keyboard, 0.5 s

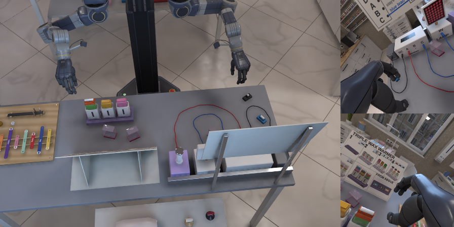R -458 1248 982, 16 94 -30, 3 -30 -95, 49, tips 14 15 125, 23 79 125, 7 78 125, -10 40 66, -22 39 60. L 323 1331 1109, -1 99 -13, -40 12 91, 54, tips 15 -12 125, 24 -82 125, 6 -82 125, -10 -40 66, -22 -39 59. Base. Camera 1520, -1 83 56, 100 1 0

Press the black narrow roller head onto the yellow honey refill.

L> d73 f89 w4 i6 q8 j1
